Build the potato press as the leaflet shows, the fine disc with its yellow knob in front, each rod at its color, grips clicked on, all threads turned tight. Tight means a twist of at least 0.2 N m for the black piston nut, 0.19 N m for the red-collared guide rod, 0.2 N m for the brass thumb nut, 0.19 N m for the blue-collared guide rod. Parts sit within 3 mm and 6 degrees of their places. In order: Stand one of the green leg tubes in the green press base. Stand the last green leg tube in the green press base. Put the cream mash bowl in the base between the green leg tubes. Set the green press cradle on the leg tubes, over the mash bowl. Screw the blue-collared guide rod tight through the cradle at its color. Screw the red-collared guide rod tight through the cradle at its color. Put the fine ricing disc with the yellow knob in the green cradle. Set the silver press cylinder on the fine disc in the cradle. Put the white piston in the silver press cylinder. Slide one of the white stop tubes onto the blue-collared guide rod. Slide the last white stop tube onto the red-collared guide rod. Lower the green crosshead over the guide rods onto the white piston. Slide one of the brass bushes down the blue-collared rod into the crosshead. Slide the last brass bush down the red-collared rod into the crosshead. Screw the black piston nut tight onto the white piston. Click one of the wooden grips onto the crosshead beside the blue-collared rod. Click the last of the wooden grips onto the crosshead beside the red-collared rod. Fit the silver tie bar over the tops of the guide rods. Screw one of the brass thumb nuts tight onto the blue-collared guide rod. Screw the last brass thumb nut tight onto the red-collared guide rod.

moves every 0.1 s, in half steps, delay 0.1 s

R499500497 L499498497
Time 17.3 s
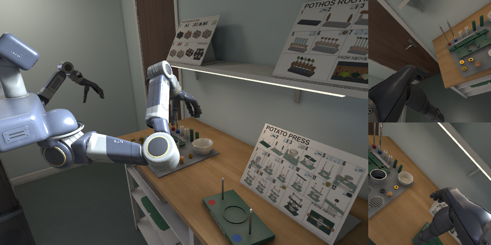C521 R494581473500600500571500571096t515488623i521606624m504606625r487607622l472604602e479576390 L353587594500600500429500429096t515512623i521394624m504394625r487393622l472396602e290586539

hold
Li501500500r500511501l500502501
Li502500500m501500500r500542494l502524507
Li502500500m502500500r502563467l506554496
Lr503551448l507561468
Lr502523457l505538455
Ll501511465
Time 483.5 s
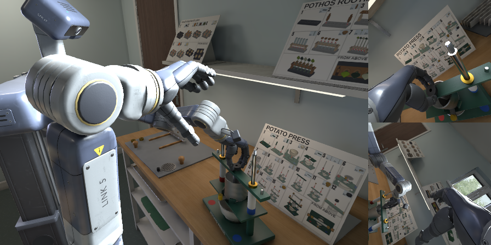C521 R504532349557571542513442581096t515488623i521606624m504606625r487607622l472604602e465585306 L539608420499600501409500459023t516472624i524434625m505434625r491459557l479460552e475581470

L496504501497616501500i499506498r499499499l500499499e474522584
L496504501498610499500t501484495i499507498
L496502501498576499500t500490498i499504499m500504499r500499500
L496500499498494499500t500498500i500501500m500501500r501500500
L496498499498426499500t500501500i500499500m500499500r501501500l500501500e513492466
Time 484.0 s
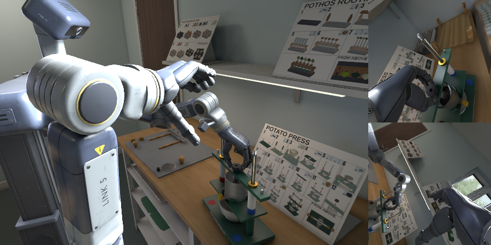C521 R504532349557571542513442581096t515488623i521606624m504606625r487607622l472604602e465585306 L539608421500600501408499540024t515473624i524434625m506433625r490458556l478459551e470585489

L496498499500396500500t501502500i500498500m500498500
L496498501500386500500t501500500i500499500m500500499
L496498501501384498500t500501500i500499500m500499500e524470402
L496496501501384498500t500502500i500498500m500499500
L496496501503394499500
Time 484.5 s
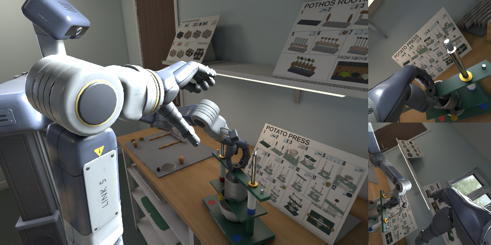C521 R504533349557571542513442581096t515488623i521606624m504606625r487607622l472604602e465585306 L539608420500600500424499435029t515476624i524432625m507431625r491459556l478460551e476579466

L496498501502404501500i500499500
L494498500500426500500t500495500i500504500m500504500r499501510l501501508
L494498500501464498500
Lm500504500
Lt500493498i499503499m500502499r500499501
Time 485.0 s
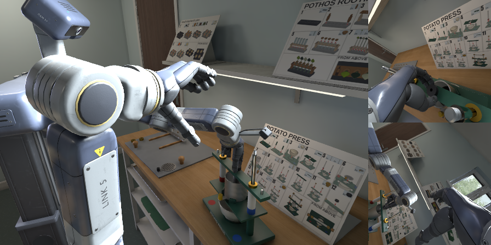C521 R504533349557571542513442581096t515488623i521606624m504606625r487607622l472604602e465585306 L539608420500600500468500405026t515473625i525432625m507433625r490460565l479461558e476572450

Lt502481494i498508498m499507497r500500498l500500498
Lt503472489i498513496m499511495r500500497
Lt503474490i498513496r500500497l501500497
L497502503t503474491i498515496m500512496r500500497l501499498
L497504503500516500500t503475491r500500497l501499498
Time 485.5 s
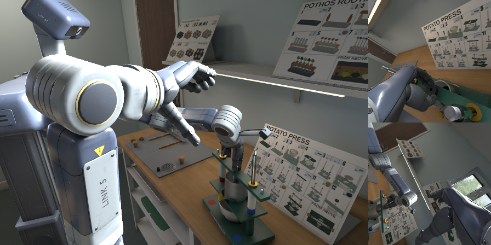C521 R504533349557571542513442581096t515488623i521606624m504606625r487607622l472604602e465585306 L538608420500600500467500406022t515470624i524433625m506435624r490460562l479460556e476572449

L497504503499548502500t503476492i498514496m500511496r500500497l500500498e504524552
L499504504499574502500t502479493i498511497m500509497r500500497l500500498
L499504504499592502500t502482494i498510497m500507497l500500498
L497504501499606502500t501485496i498509498m500506498r500499497l500499498e489538604
L496504501499616502500t501486496m500505498l500499498
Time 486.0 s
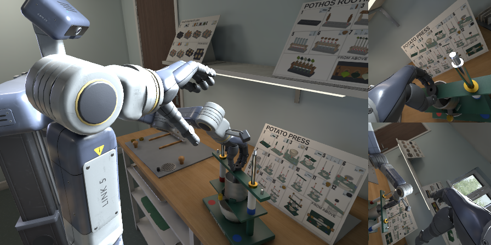C521 R504532349557571542513442581096t515488623i521606624m504606625r487607622l472604602e465585306 L539608420500600501413500450022t515471624i524433625m506435624r490460558l479460553e475581470

L496504501499618502500e476528598
L496504501497614501500t501485496i499509498r499499499l500499499
L494504498497610501500t501483495i499510497m500507498
L494502498498570499500t501490498i499506499m500504499r500499500e489504534
L496498501498486499500t500499500i500501500m500501500r501501500l500501500
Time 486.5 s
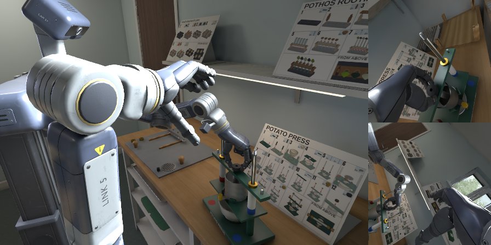C521 R504533349557571542513442581096t515488623i521606624m504606625r487607622l472604602e465585306 L539608421500600501409499542023t515471624i524433625m506435624r490459556l478458551e470585489

L496498499500422500500t500501500i500498500m500499500
L494498498500394500500t501502500i500497500m500497500
L496498499501384498500t501499500i499500500m500500499e524476415
L498498499501382498500t501500500i500499500m500499500
L497496501501386498500t501501499m500499500
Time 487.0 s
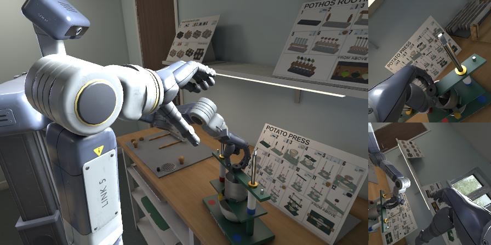C521 R504532349557571542513442581096t515488623i521606624m504606625r487607622l472604602e465585306 L539608420499600500413499451028t515474624i523431625m506432624r491460557l478459551e475581471

L496498501501396498500m500498500
L496498501503404499500m500499500
L493498502502430501500t500497501i500505500m500503501r499500510l501502508
L493498502500468500500t500502501
Lm500504500
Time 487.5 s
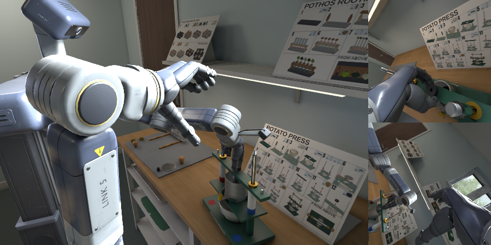C521 R504533349557571542513442581096t515488623i521606624m504606625r487607622l472604602e465585306 L538608420499600500467500406027t515475624i524432626m506433625r490460564l479461557e476572450

Lt501489497i499504499m500503498r500499501
Lt502475493i498510497m500509496r500500497l500499498
Lt503468488i498514495m500512494l501500497
Lt503471490r500500497l501500497
L497502501t502478493i499513496m499511496r500500497l501499498
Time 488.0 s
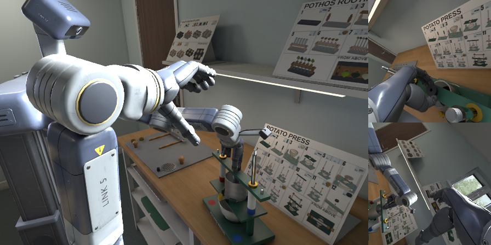C521 R504533349557571542513442581096t515488623i521606624m504606625r487607622l472604602e465585306 L538608420500600500467500406023t515472624i524434625m507435624r490460563l479461557e475572449

L497504503500518500500t502479494r500500497l500500498e504506520
L497504503500552500500i498512497m499510497r500500497l500500498
L497504503500576500500t502478493r500500497l500500498
L499504504499594502500l500499498
L497504501499608502500t501480494m500508497r500499498l500499498e491534604
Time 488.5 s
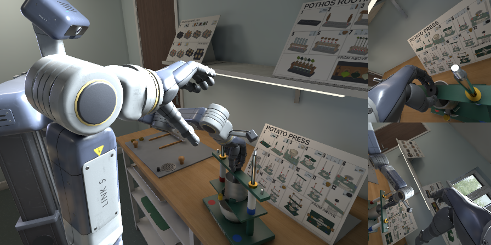C521 R504532349557571542513442581096t515488623i521606624m504606625r487607622l472604602e465585306 L539608420500600500424500435023t516473624i523434625m505436624r490460559l479460553e476580465

L496504501499616502500t501482495i499511497r500499498
L496504501499618502500t500483495i499510497m501507498l500499499
L496504499498614499500m501506498r500499499l500499499e474520578
L496504499498610499500t500484495
L496502501498584499500r499499499
